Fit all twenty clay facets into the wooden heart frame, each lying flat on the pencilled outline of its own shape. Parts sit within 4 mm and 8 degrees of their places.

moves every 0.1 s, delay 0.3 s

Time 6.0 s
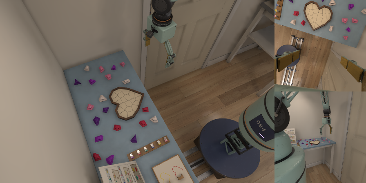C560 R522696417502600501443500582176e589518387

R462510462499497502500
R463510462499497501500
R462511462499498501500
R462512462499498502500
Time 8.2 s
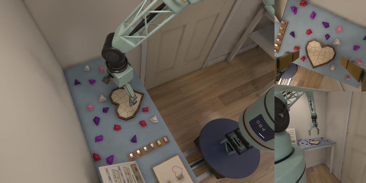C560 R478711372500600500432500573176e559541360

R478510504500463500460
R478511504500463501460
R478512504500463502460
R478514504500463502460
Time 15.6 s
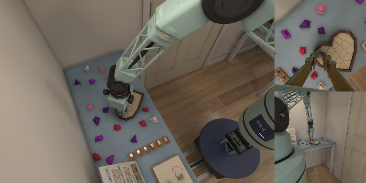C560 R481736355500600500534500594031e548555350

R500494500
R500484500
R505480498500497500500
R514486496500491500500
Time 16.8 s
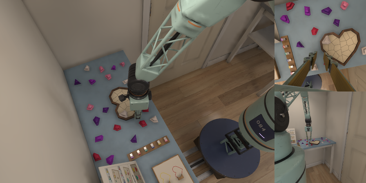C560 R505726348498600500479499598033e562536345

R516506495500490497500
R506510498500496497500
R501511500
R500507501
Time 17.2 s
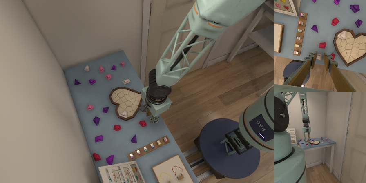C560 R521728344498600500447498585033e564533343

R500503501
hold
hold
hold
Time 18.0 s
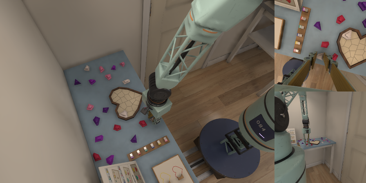C560 R524733345500600501445500584033e561536343

R501509500500500500500
R500504500500500500485
hold
hold
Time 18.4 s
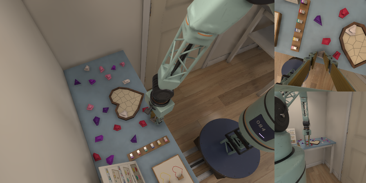C560 R525738347500600500445500584033e558540345

hold
hold
hold
R500498500
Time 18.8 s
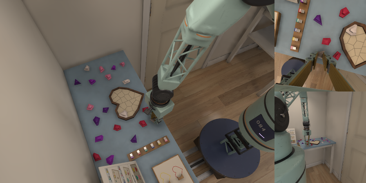C560 R525738347500600500445500584022e558540345

R500488500
R498478501500501500500
R488477504500508500500
R475483507500517500500
R459490512500528499500
R447495516500537500500
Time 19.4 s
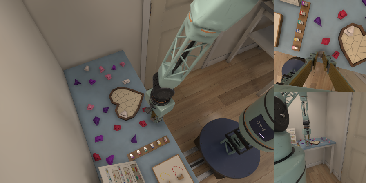C560 R523731347499600500450499587022e562535345

R441498518500540500500
R441498518500540502500
R441502518501540503500
R445506517501538503500
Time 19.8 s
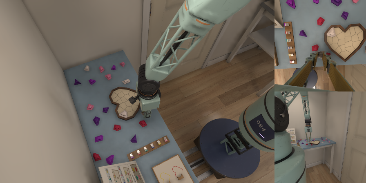C560 R502727353503600500499500600022e558540349

R457507513501529503500
R472506508501519503500
R487508504501509504500
R496510501501503503500
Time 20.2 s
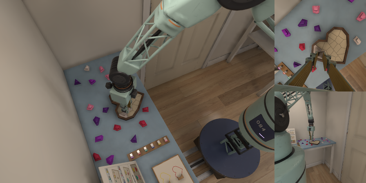C560 R479729360503600499552499585022e550552353

R500509500
R501505499
R501502499
hold
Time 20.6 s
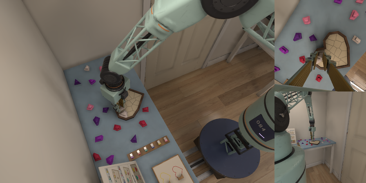C560 R475732361500600500560500580022e548555354

hold
R500504500
R500507501
R500507501
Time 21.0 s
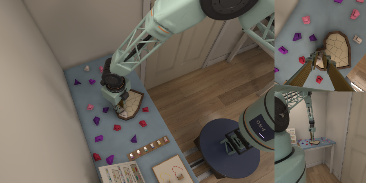C560 R476733361500600500559500580022e548555354

R500504500
R499503498
R498503497
hold
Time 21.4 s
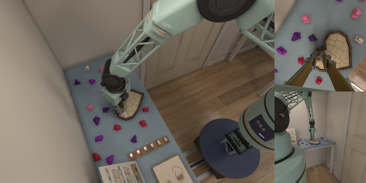C560 R476735361500600500559500580022e547557354

hold
hold
R500501500500499500510
R500501500500499500505
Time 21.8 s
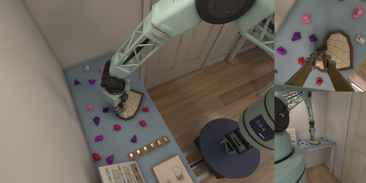C560 R475736361500600500559500580022e547558353

R500501500500500500500
hold
hold
hold
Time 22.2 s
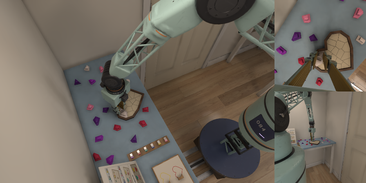C560 R475736361500600500559500581030e547558354

R500494500
R500483500
R497479506500496500500
R493485516500488500500
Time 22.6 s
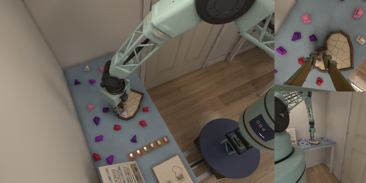C560 R475735361500600500559500581028e547557353

R488493529500480499508
R483492540500472499500
R480491546500468500500
R479493547500467501500
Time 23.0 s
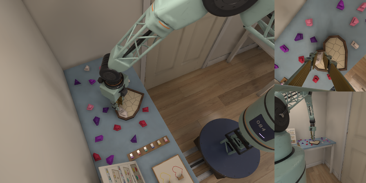C560 R471728370500600500539500592033e549555357

R479495547500466501500
R479498548501466501500
R479502549501465501500
R479505549501465501500
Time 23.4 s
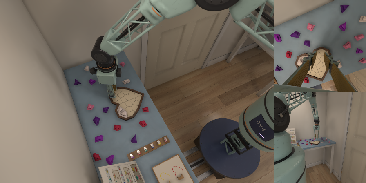C560 R463725388501600499494501600036e548561370

R479508549501466501500
R482508541501471502500
R487506530501479502500
R492507518502487502500
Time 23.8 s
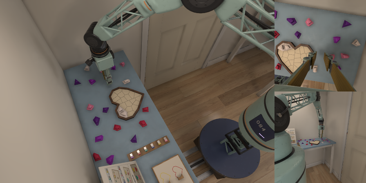C560 R453726409502600499444502583036e544574382

R496511507
R499510500
R500506499
R500503499
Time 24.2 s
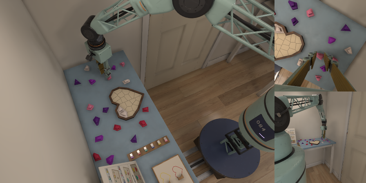C560 R449730418501600499427501568036e543581388

hold
hold
R500500500
hold
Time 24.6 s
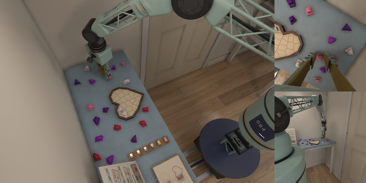C560 R449731418500600500427500568036e543581387

R503504504
R509509510
R510514510
R505514505
R501511501
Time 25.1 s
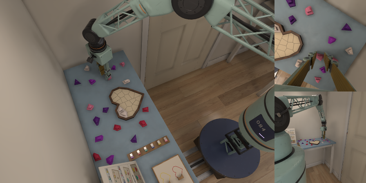C560 R450733419500600500427500568036e543582388

R500506501
R500502500
hold
R500500500500500500485
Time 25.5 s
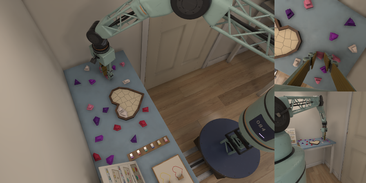C560 R452738421500600500427500569036e543584390

hold
hold
hold
hold
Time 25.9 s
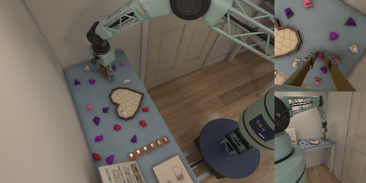C560 R452738421500600500427500569036e543584390

hold
R500498500
R500489500
R501478498
R505476491500499500500
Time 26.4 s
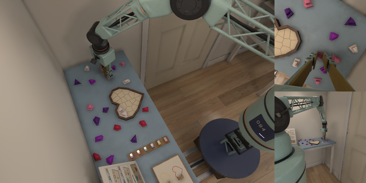C560 R452738421500600500427500569025e543584390

R509482483500498499500
R514491471500496499500
R518496462500495499500
R521497458500495499500
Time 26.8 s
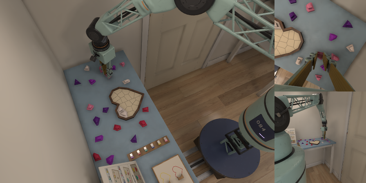C560 R455729417499600500426499567025e545575387

R521494459499496499500
R521494459499496498500
R521497459499495498500
R520500458499495498500
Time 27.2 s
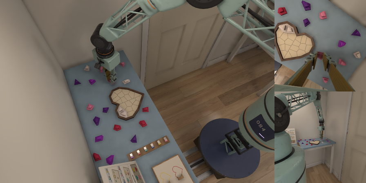C560 R462728402498600501422498562025e549562377

R520502459499495498500
R520504460499495498500
R520506462498496498500
R515505471498497499500
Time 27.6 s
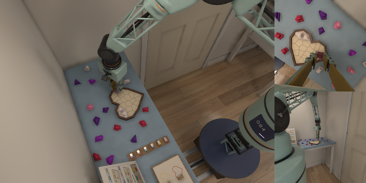C560 R471727384499600501418498557025e551554366

R509504481499498499500
R504507491499499499500
R501511498
R500509500
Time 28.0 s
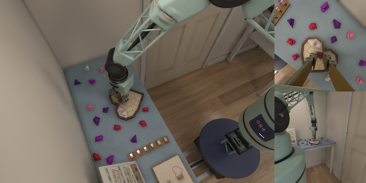C560 R479729369499600501414499552025e551551358

R500504500
R500501500
hold
hold
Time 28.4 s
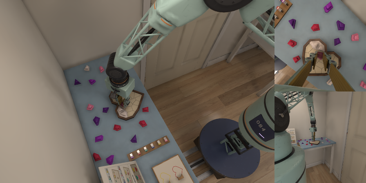C560 R480733368500600500414500551025e550554358

hold
R500504500
R499508500
R498509499
R498506498
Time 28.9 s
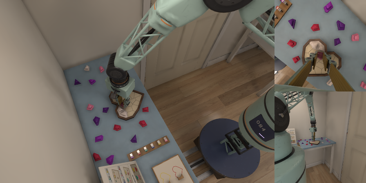C560 R480733368500600500414500552025e550554358

R498502498
R499501499
hold
hold
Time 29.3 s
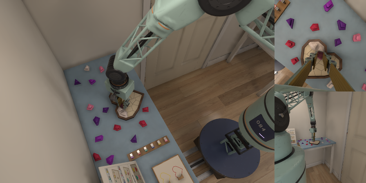C560 R479736367500600500414500552025e548556358

R500501500500500500510
R500501500500500500505
hold
hold
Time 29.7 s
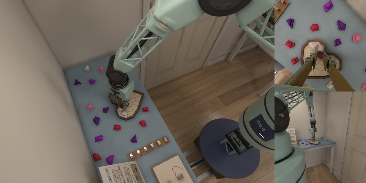C560 R479736367500600500414500551025e548556358

R500494500
R500483500
R500480505
R499487515500499500500
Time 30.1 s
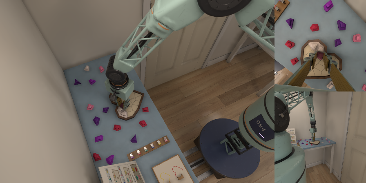C560 R479734367500600500414500552030e549556358

R498492529500498499500
R497491542500497499500
R496490549500497500500
R497491551500497500500
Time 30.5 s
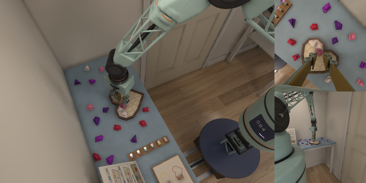C560 R478728376500600500413500550030e551552362

R496492550500496500500
R496495550500496500500
R496498550501497500500
R496500550501497501500
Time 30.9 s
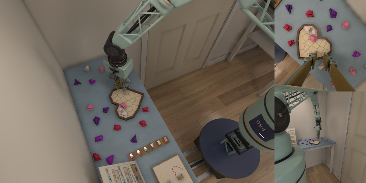C560 R476724399500600499410501544030e554553376

R497503550502497501500
R497505551502497501500
R496507550501496500500
R496509550501497500500
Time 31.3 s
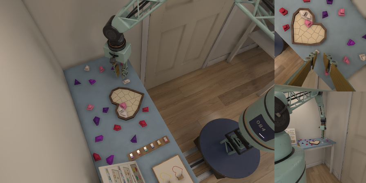C560 R475724418500600499409501541030e555558389

R497508542502498501500
R498505529502498501500
R498506516
R499511506
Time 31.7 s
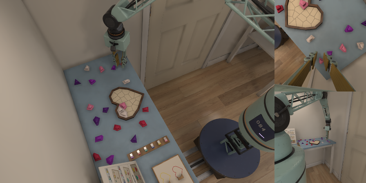C560 R473727441501600499407501536030e555568402

R500510500
R500505499501500501500
R500503500
R500501500
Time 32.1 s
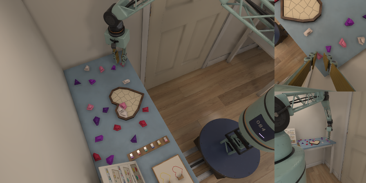C560 R473731444501600499406501535030e554571404

hold
hold
hold
R503506508500498500500
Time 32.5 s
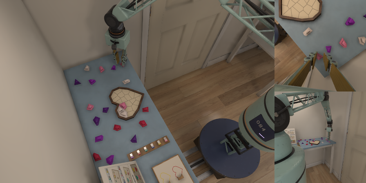C560 R473732444500600500406500535030e554571404

R506513514500497500500
R505516511
R501513503
R499507500
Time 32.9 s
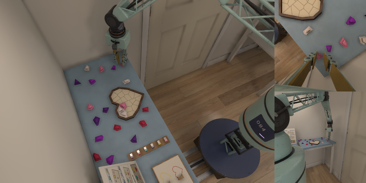C560 R474735447500600500405500533030e554573406

R499504500501500500485
R500501500
hold
hold
